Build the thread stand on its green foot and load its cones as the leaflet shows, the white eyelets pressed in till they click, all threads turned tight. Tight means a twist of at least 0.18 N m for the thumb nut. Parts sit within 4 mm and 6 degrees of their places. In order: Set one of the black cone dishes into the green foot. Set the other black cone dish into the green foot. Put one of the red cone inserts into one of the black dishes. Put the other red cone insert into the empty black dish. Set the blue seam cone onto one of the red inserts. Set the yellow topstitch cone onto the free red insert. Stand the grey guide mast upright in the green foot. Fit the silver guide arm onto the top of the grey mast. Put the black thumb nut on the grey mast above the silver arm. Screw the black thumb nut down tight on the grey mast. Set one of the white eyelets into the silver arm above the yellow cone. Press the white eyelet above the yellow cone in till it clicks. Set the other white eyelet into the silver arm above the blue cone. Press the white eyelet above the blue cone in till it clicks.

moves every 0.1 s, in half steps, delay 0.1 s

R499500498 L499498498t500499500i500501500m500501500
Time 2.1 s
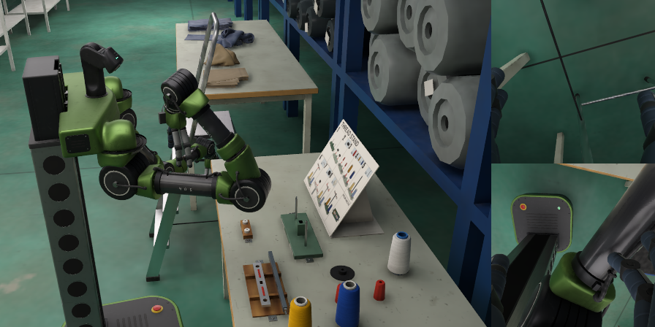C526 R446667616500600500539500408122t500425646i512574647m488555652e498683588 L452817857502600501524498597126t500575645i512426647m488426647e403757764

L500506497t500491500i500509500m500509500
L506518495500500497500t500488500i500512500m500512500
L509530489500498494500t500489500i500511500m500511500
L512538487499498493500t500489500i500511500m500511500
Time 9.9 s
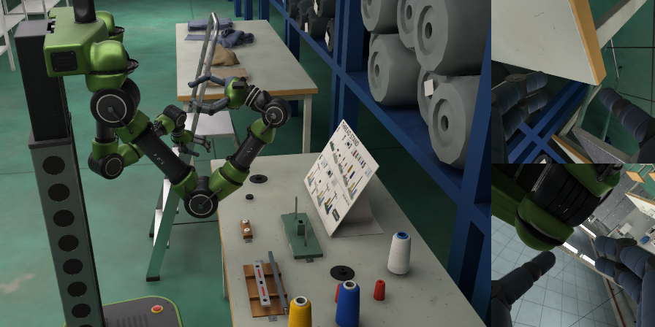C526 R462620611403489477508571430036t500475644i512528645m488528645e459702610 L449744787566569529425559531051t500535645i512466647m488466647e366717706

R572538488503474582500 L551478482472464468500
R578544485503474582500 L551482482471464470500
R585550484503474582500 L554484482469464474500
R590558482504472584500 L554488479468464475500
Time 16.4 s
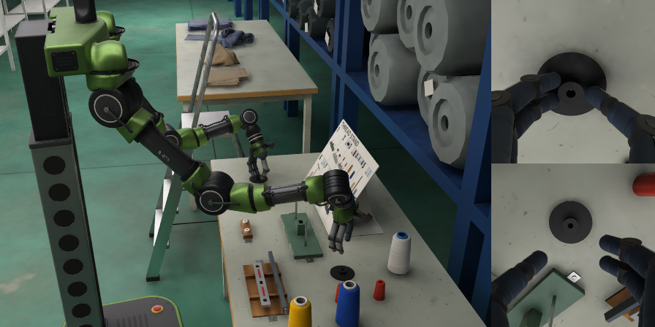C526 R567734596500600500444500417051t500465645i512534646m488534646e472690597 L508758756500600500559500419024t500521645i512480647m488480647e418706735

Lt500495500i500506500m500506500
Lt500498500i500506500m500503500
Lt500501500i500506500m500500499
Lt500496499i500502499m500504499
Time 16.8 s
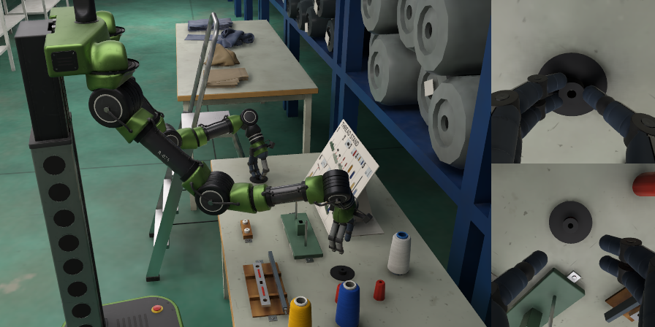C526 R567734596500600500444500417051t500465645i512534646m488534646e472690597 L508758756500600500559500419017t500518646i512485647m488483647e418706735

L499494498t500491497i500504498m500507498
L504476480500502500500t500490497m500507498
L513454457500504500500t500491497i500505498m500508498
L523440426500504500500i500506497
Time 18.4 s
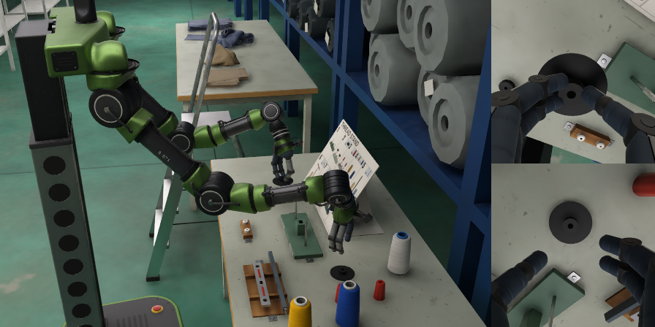C526 R567734596500600500444500417051t500465645i512534646m488534646e472690597 L530729694500600500550500413014t500517645i512486646m488484647e436697714

L543474380499506498500
L538494395500506500500t500489496
L530514416500506500500i500507497
L515518450
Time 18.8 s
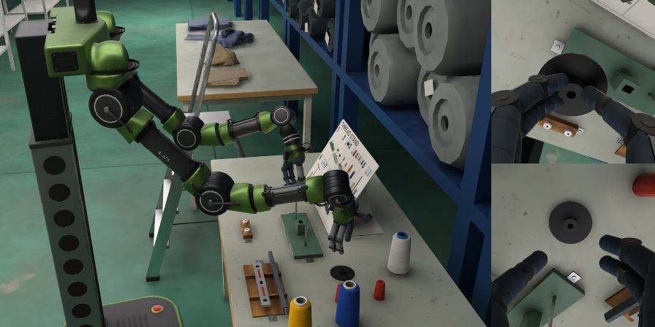C526 R567734596500600500444500417051t500465645i512534646m488534646e472690597 L537726673500600500546500411014t500517645i512486646m488484647e444688705

L506510479
R497496503
hold
L497498503499500498500
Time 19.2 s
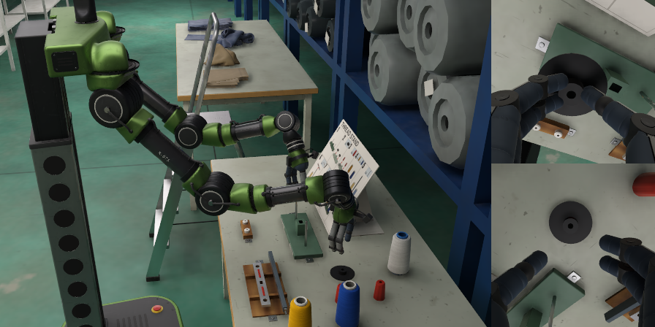C526 R567734596500600500444500417051t500465645i512534646m488534646e472690597 L539728669500600500545500411014t500516645i512486646m488484647e446685702

hold
L497500503497500500500
L498504504494500502500
L498512504
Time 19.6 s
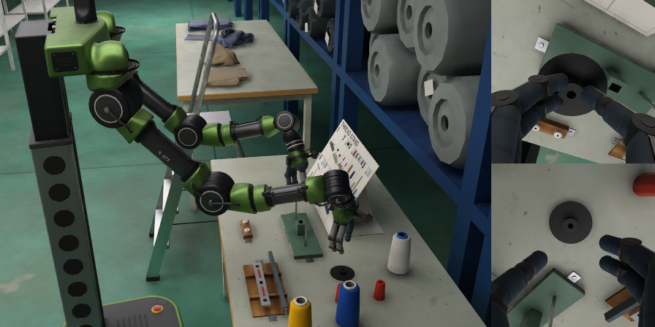C526 R567734596500600500444500417051t500465645i512534646m488534646e472690597 L539728669500600499545499411014t500516645i512486646m488484647e446686702

L497522503
L497536500
L497550500
L497562500
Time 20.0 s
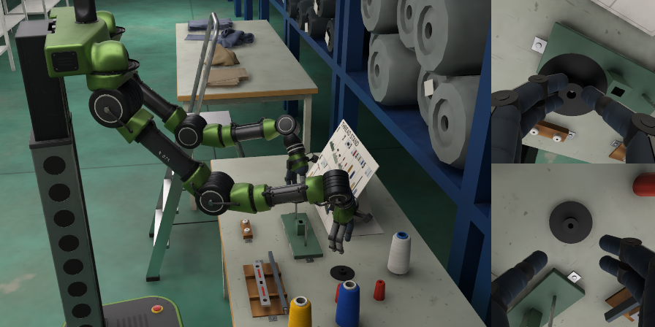C526 R567734596500600500444500417051t500465645i512534646m488534646e472690597 L539733669499600497545498411014t500516645i512486646m488484647e446686702

L496572501
L496578501
L497576503
L497562503
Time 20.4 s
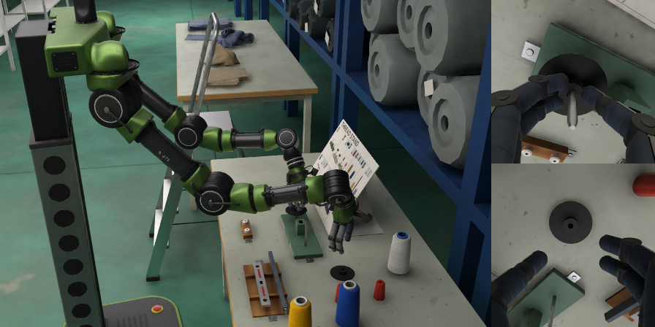C526 R567734596500600500444500417051t500465645i512534646m488534646e472690597 L539746669499600497545498411014t500517645i512487646m488484647e446686703

L497544503
L496526501
L496514501
hold
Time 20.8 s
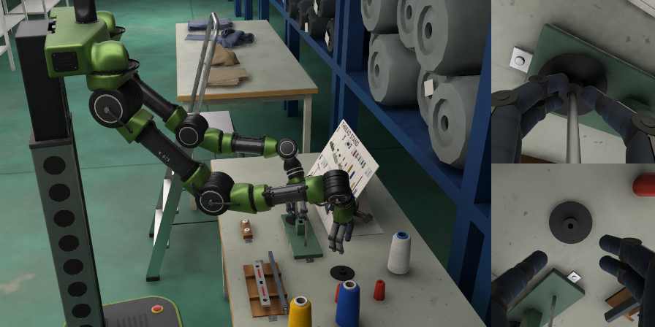C526 R567734596500600500444500417051t500465645i512534646m488534646e472690597 L539754669499600497545498411014t500517645i512487646m488484647e447685702

hold
hold
R501528502 L498498501t500492497i500505499m500508498
R505560503 L496492501t500497499i500502499m500503499
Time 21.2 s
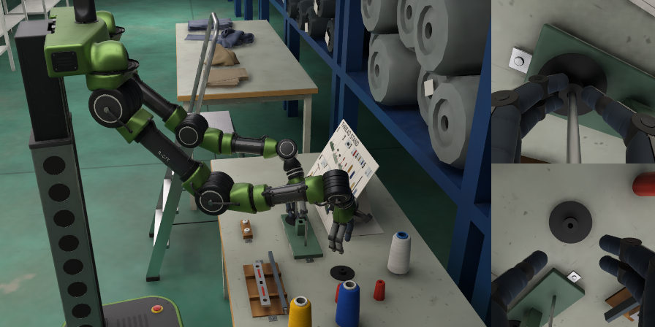C526 R567734596500600500444500417051t500465645i512534646m488534646e472690597 L539754669499600497545498411014t500517645i512487646m488484646e447685702

R505586506 L496474501t500501500i500499500m500499500
R507588508 L490456501500502497500t500502500i500498500m500498500
R502560506 L469448504504506489500t500503500i500497500m500497500
R500528503 L441452506506508479500t500504500i500496500m500496500
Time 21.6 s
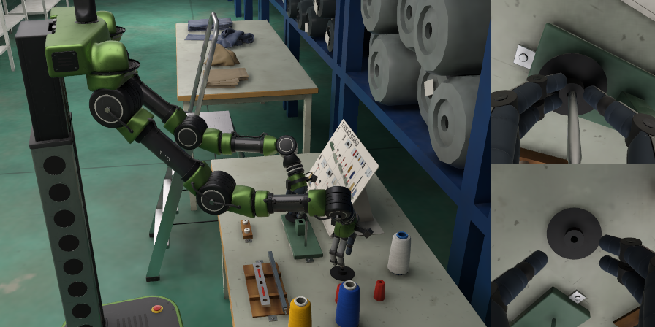C526 R569749597499600500444500417051t500465645i512534646m488534646e473690598 L538750669500600497545498411019t500519646i512485646m488482647e446686703

R498502501499500498500 L419464520509510471500t500508500i500490500m500492500
R496496501 L409478542509514465500t500506500
L417488570511516461500
L437490592513516460500
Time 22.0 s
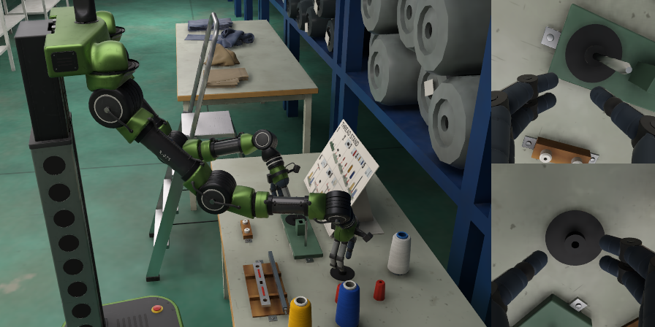C526 R569751597500600500444500417051t500465645i512534646m488534646e473689598 L526744673518598501537494407034t500526646i512476646m488475647e428702705

L463484607514516458500
L483478614514516458500
L500474615514514458500
L511470616513514460500
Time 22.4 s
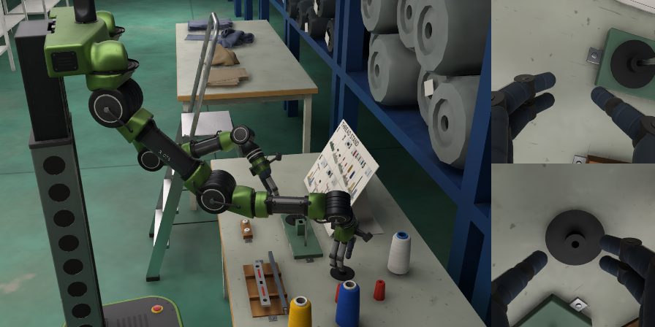C526 R569751597500600500444500417051t500465645i512534646m488534646e473689598 L520741692543590505526493404035t500527646i512475646m488474647e409712712

L521466615513516460500
L527462612513516457500
L530460610513516457500
L531460608513514457500
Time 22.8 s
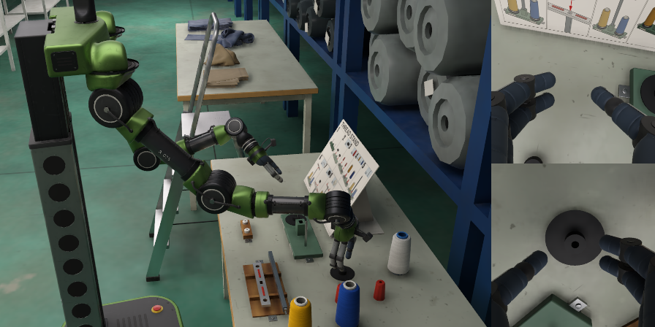C526 R569751597500600500444500417051t500465645i512534646m488534646e474689598 L525735712565576506515495401035t500527646i512474646m488474647e403714718

L529458603512514463500
L524460594511510470500
L514470568507506481500
L506484537
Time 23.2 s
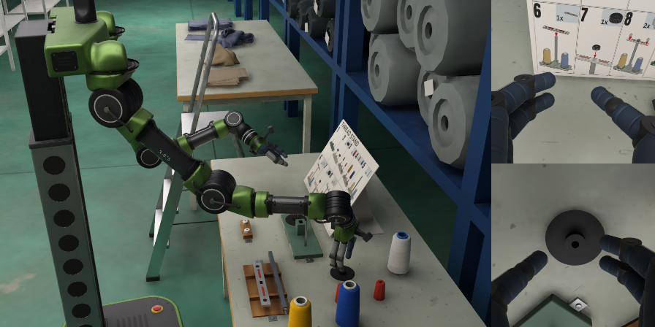C526 R569751597500600500444500417051t500465645i512534646m488534646e474689598 L531727730580559505507499400035t500527646i512474646m488474647e403714722

hold
hold
hold
R500510500t500505500i500495500m500495500
R500524500
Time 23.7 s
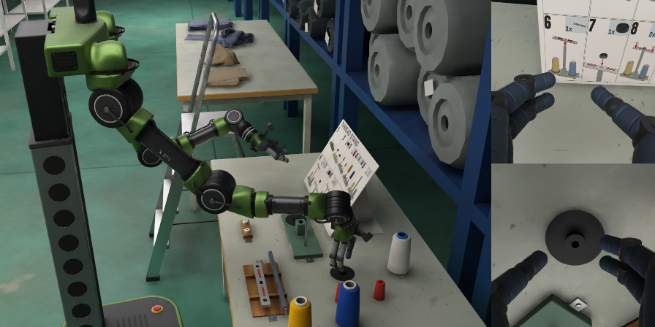C526 R569751597500600500444500417051t500465645i512534646m488534646e473689598 L531726732582557505506500400035t500527646i512474646m488474647e404714724

R500532500t500505500i500495500m500495500
R497530500t500505500i500495500m500495500
R497522500t500505500i500495500m500495500
R497514500t500505500i500495500m500495500
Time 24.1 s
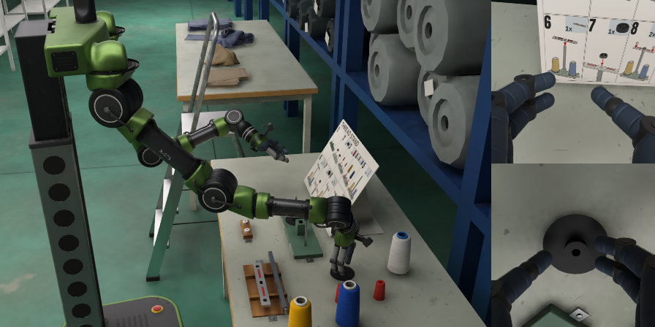C526 R569756597500600500444500417040t500471645i512528647m488528647e475688598 L532726732582557505506500400035t500527646i512474646m488474647e404714724

Rt500505500i500495500m500495500
Rt500505500i500495500m500495500
Rt500505500i500495500m500495500
Rt500505500i500495500m500495500
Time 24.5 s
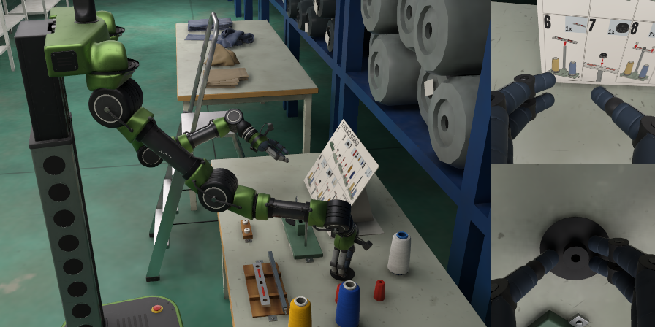C526 R569758597500600500444500417028t500477645i512522646m488522646e475688597 L531726732582557505506500400035t500527646i512474646m488474647e404714724

R497498503t500505500i500495500m500495500
Rt500505500i500495500m500495500
Rt500501500i500495500m500499500
Rt500499500i500495500
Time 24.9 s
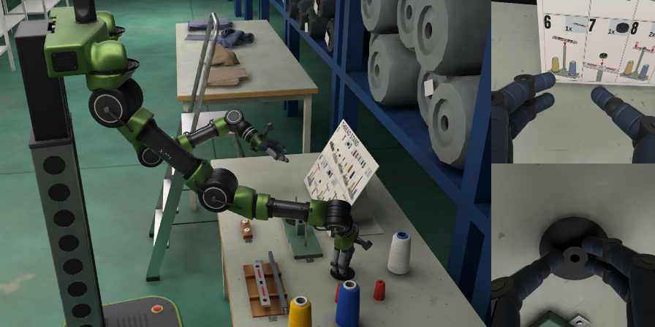C526 R569758597500600500444500417017t500483646i512517647m488518647e475688597 L531726732582558505506500400035t500527646i512474646m488474647e404714724

Ri500495500
R496494501t500505498i500498499m500496499
R492470507500496500500t500510497i500497498m500494498
R485442516500494500500t500507498i500499499m500496499
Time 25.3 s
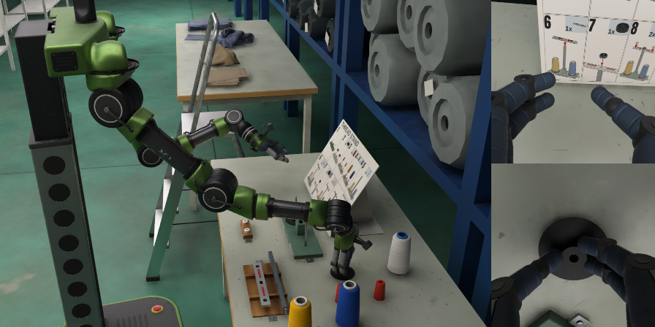C526 R569758597500600500444500417017t500482646i512513647m488518647e475688598 L531726732582558505506500400035t500527646i512474646m488474647e404714724

R474418534500492500500t500507498i500497498m500495498
R460406548500490500500i500495498m500493498
R448406562500488500500t500508497m500492497
R442410570500488500500t500509497i500494498m500491497
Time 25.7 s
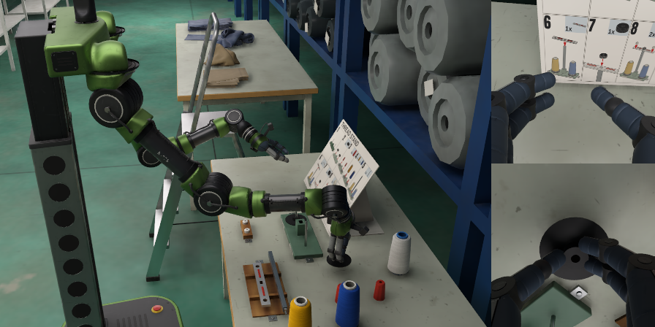C526 R565746602500600500448500415015t500484645i512514646m488518647e470693600 L532726732582558505506500400035t500527646i512474646m488474647e404714724

R438418575501490502500i500493498
R437424579501490502500t500510497m500490497
R432432583501488502500
R432446583500488500500t500510496
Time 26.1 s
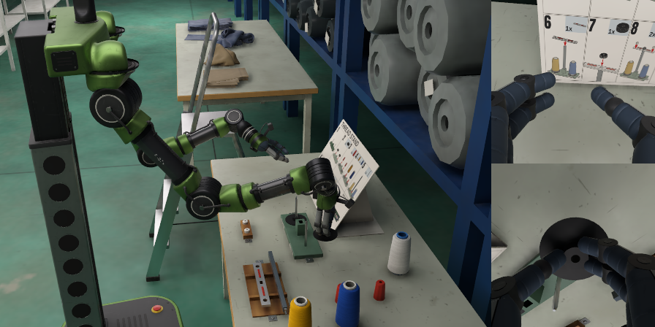C526 R555731615501600500453500412014t500484645i512513646m488517647e464699605 L531726732582558505506500400035t500527646i512474646m488474647e404714724

R440478571498490501500
R454508556500492503500
R472518532501494502500
hold
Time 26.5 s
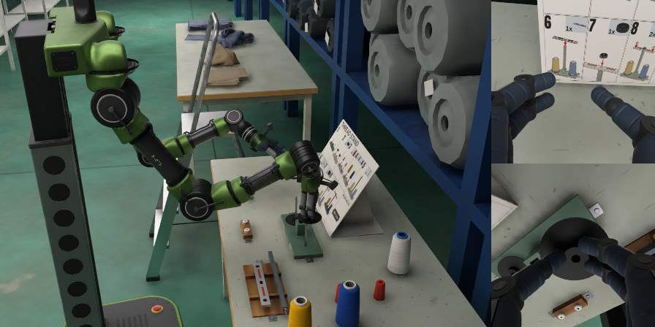C526 R545726628500600499459500409014t500485645i512514646m488518647e458703610 L531726732582557505506500400035t500527646i512474646m488474647e404714724

R495502504
hold
hold
R498500501497500503500
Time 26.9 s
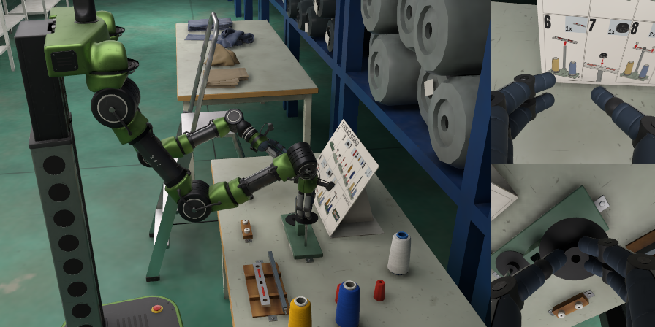C526 R544728630500600500461500408014t500485645i512514646m488518647e456704611 L532726732582558505506500400035t500527646i512474646m488474647e404714724

R500504503495500504500
R501512502495500504500
R500522500
R499536498
